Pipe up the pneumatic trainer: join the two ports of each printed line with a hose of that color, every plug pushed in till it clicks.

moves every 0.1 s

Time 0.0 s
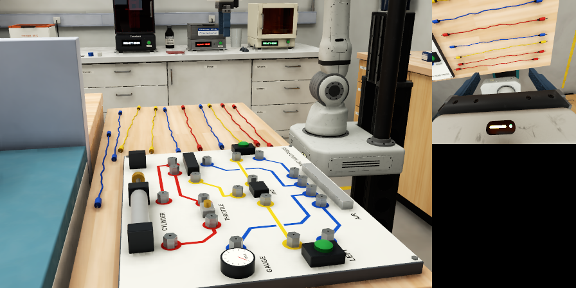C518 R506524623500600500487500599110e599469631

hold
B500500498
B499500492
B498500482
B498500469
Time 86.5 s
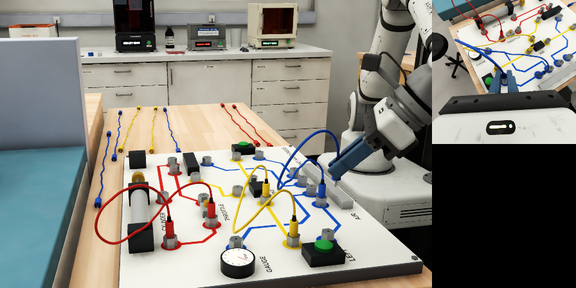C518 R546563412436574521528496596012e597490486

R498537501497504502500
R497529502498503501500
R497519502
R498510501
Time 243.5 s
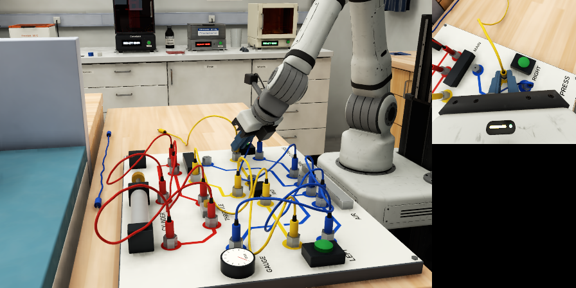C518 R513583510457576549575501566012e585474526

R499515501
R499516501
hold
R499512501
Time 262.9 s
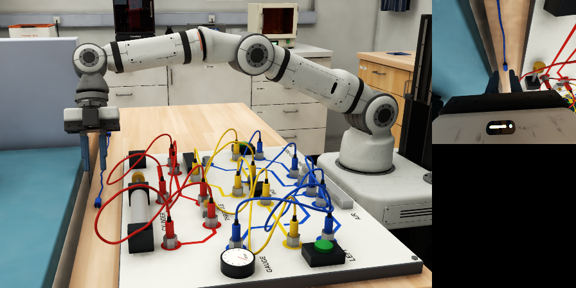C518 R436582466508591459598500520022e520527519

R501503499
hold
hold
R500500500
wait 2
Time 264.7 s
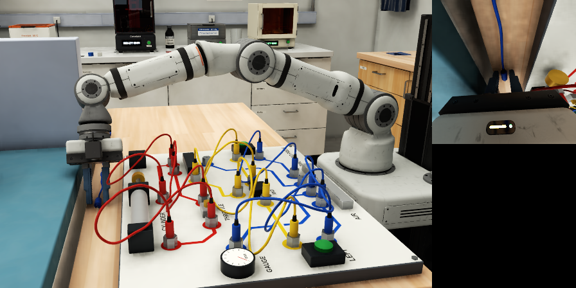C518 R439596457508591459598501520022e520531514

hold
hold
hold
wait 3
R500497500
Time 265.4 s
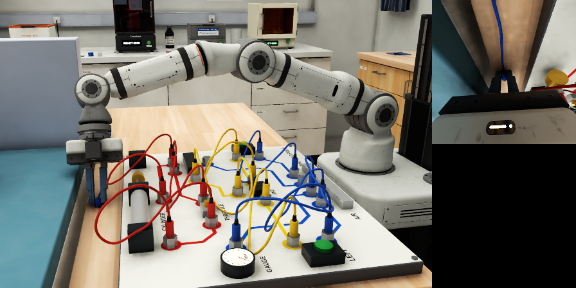C518 R439596457508591459598501520012e520531514

R499490500500499501500
R499477500500497503500
R500465501500496504500
R500454501499493507500
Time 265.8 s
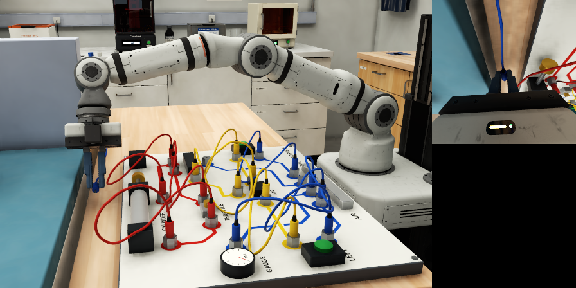C518 R438585457505591459597505524012e521528514

R501449502499490510500
R502446503499486514500
R504447505499483517500
R507450507499482519500
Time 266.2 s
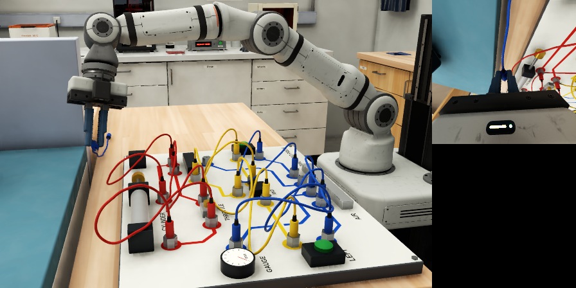C518 R440562459494590457586526544012e528515517

R510454510499481520500
R513459513499479521500
R516463516499479521500
R520467518499479521500
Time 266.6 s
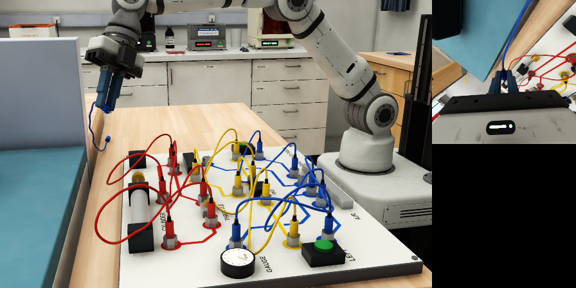C518 R445547464482586453561547563012e542496523

R523470520499478521500
R526475523499478522500
R528479526499479522500
R531482526499479521500
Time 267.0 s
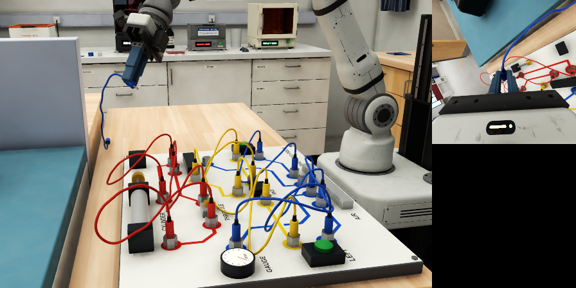C518 R457535475470576442515563576012e561481533

R532486527499478521500
R532491528499478521500
R533495528499478522500
R534499527500478522500
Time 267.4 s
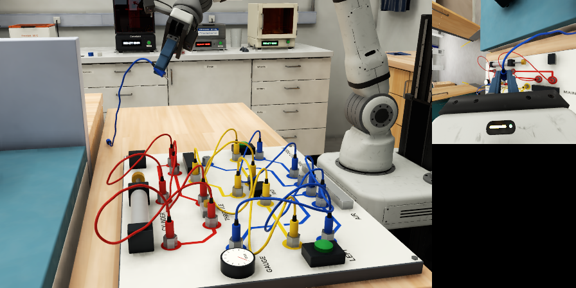C518 R471532487468565431470562572012e577474541

R534502527500478522500
R532506526499478521500
R529511524499478521500
R526517520499478522500
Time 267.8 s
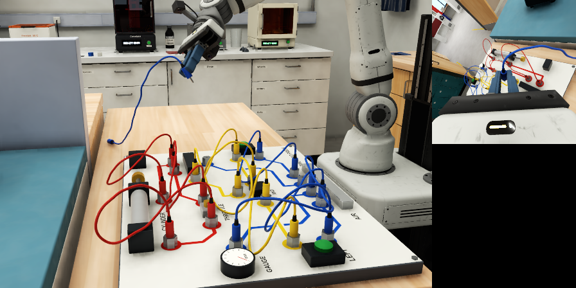C518 R485535497472554421432547556012e587471546

R523523517499478522500
R518530513500478521500
R514537510500479521500
R510543506499480520500
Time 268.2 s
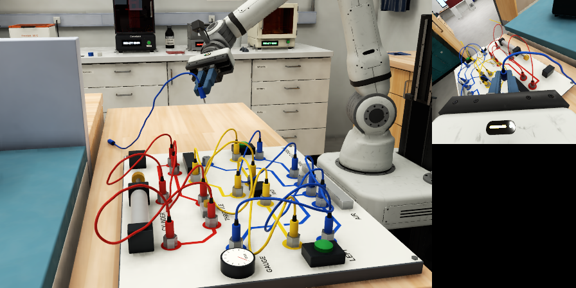C518 R492549503483546413407522530012e582472548

R508547504499482518500
R505549502500486514500
R504546500500489511500
R502538498500492508500
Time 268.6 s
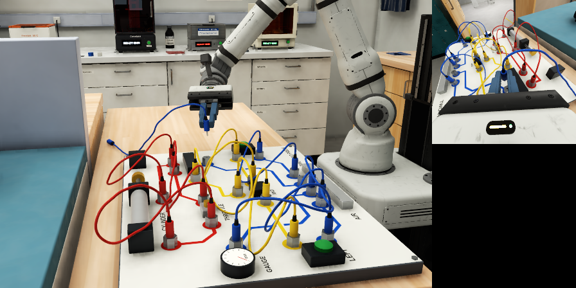C518 R494567503491542410401504512012e566478551

R501530497500495505500
R500519497500498503500
R500510498500499502500
R500504499
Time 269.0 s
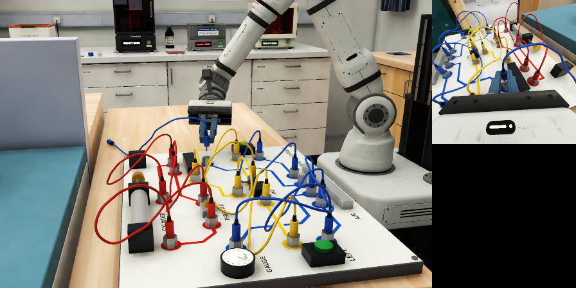C518 R494577502493542409400499507012e558482551

hold
hold
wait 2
R500503500
R500506500
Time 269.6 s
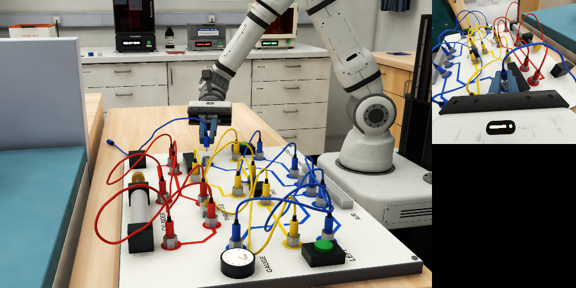C518 R494577502493542409400499507012e558482551

R500508500
R500507500
R500506500
R500506500
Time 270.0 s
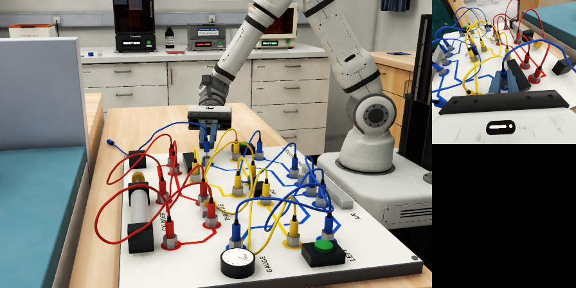C518 R494580502493542409400499507012e555483551

R500505500
R500504500
hold
hold
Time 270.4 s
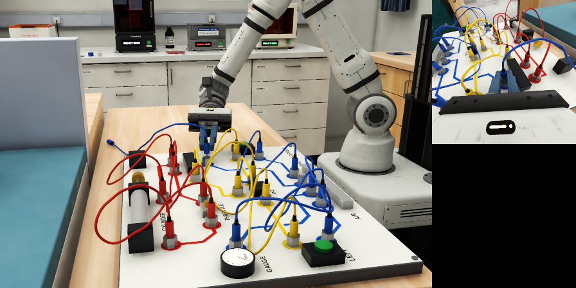C518 R494581502493541409400498507012e554484551

R500506500
R500510500
R500514500
R500514500
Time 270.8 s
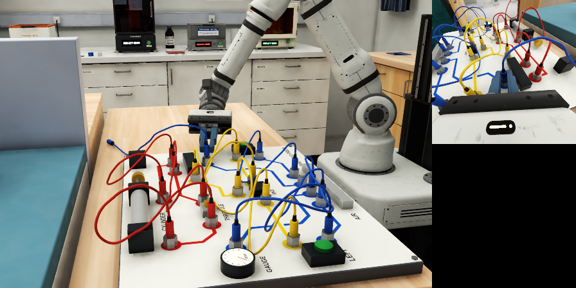C518 R494582502493540408400498507012e553485551

R500516499
R500516499
hold
hold
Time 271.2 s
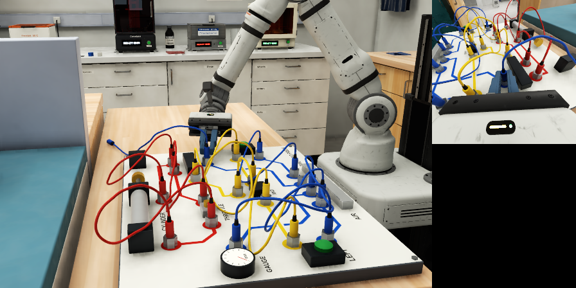C518 R494584502493538408400498507012e551486552

R500509499
R500506499
R500502499
R500500500
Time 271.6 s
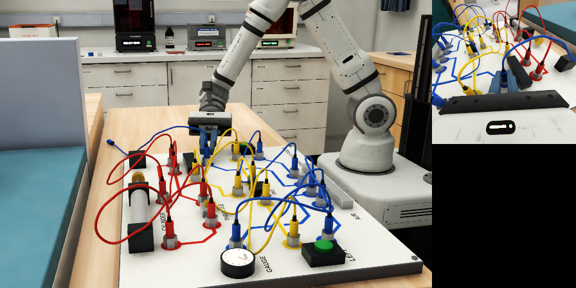C518 R494584502493541409400498507012e552485551

R500499500
hold
hold
R500499500500500500510
hold
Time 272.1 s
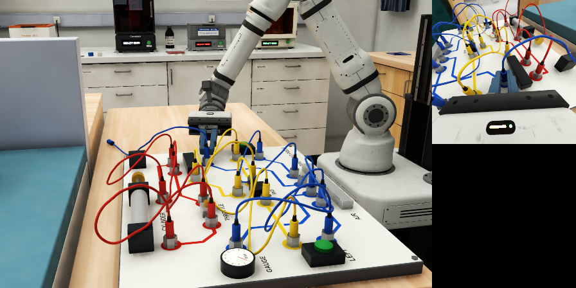C518 R494584502493542409400499507012e553485551

hold
hold
R500498503
R500494507501500500500
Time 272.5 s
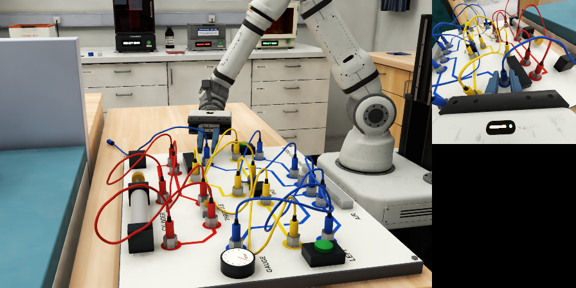C518 R494583503493542409400499507022e553485551

R501485512502500500500
R501476515503499501500
R500467516507498502500
R498461515511498502500
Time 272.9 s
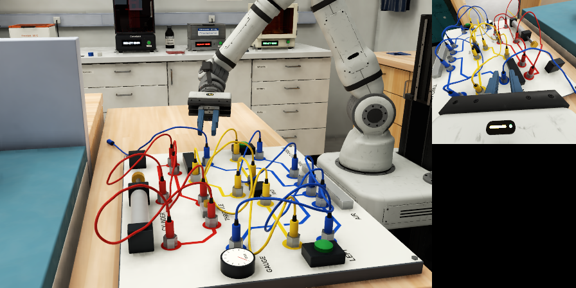C518 R494571509494549413400496505022e562480552

R496460512516497503500
R491463511520496505500
R485471511524495506500
R480480512526495506500
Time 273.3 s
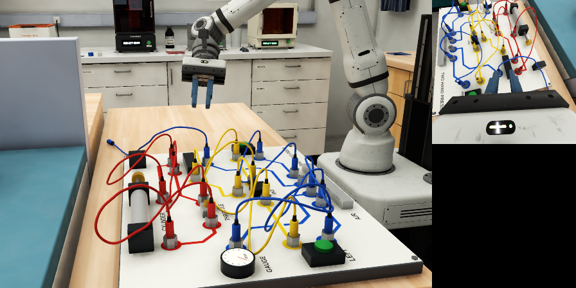C518 R489557514494573432401489497022e575474549

R474492514528495507500
R470501517528495507500
R466509520528494507500
R462514521528494507500
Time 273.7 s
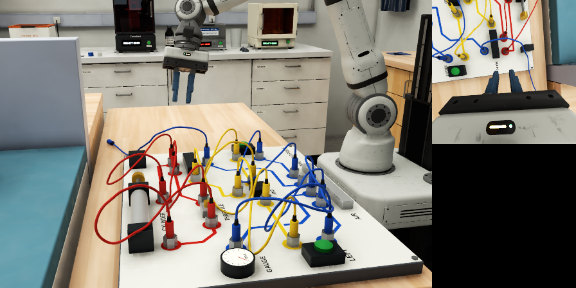C518 R476558522490594467403483483022e572475546

R460517522529495507500
R458519523529495507500
R457520524529494507500
R457521524528494507500
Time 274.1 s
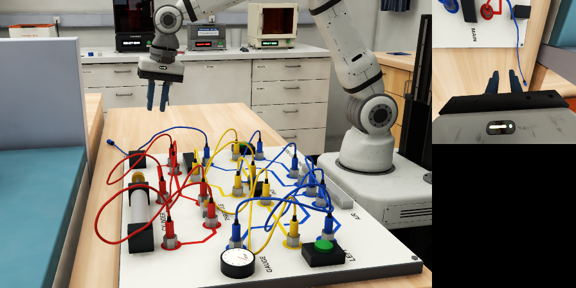C518 R458565532481598507407484468022e559481541

R457520523528494507500
R457519523529494507500
R457519523529494507500
R458519523528495507500
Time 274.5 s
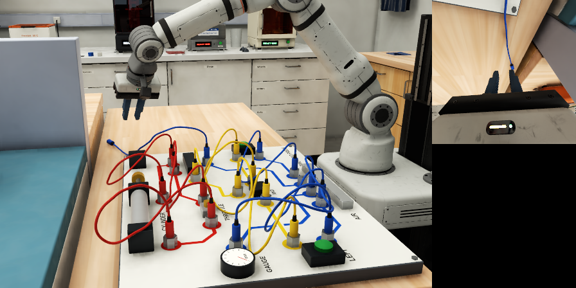C518 R439573542469585543411491455022e545492535

R462519521525495506500
R467520519522496505500
R475519517517497504500
R482518514511498503500
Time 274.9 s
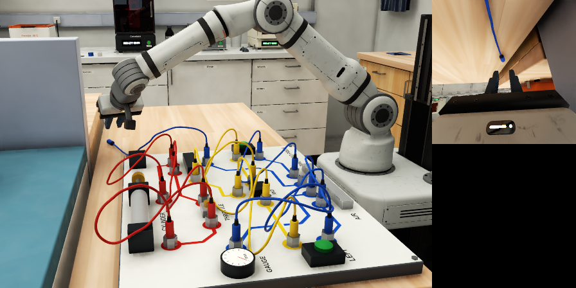C518 R425580549461567563414498449022e533504531

R490513509506498501500
R496509505503499500500
R499504502
hold
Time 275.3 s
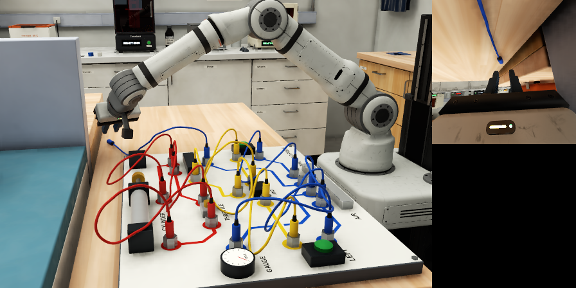C518 R423583551460564565415500448022e529508530

R501500501
hold
hold
R500500500
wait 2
R498504506500498500500
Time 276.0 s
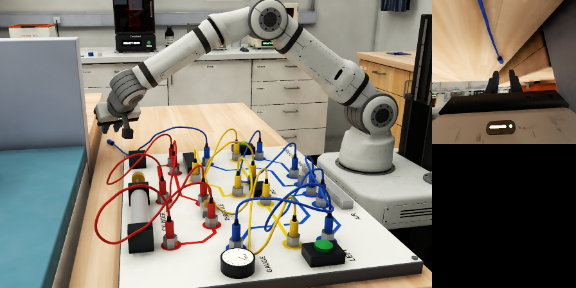C518 R423584551460564565415500448022e529508530

R496509513500496500500
R495514517500494500500
R495516517500494500500
R497517512500495500500
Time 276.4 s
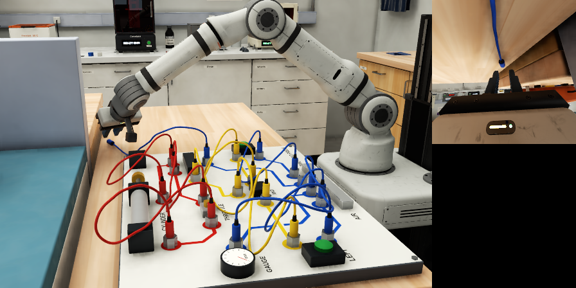C518 R421589557456564562419500442022e528508534

R498516507
R500513502
R500509500
R500505500
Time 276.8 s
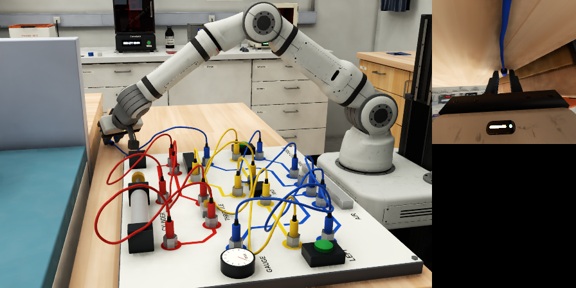C518 R421595559454564561420500440022e527510535

R500502500
hold
hold
R500501500500500500478
hold
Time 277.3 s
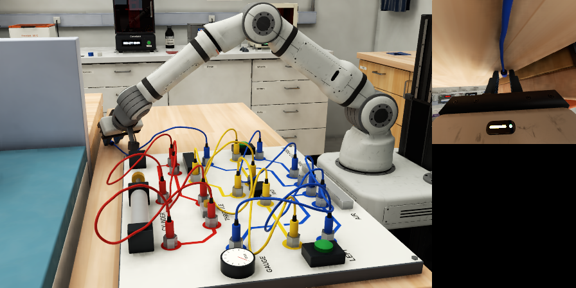C518 R421595559454564562420500440021e527510535

hold
R500501500500500500500
hold
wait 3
R501497500
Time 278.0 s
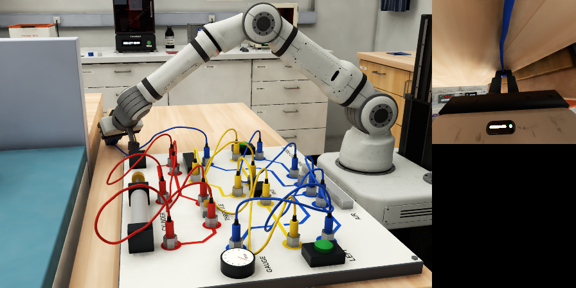C518 R421595559454564562420500440012e527510535

R503491499499501501500
R508481495497503502500
R514473491495506503500
R522468486493509505500
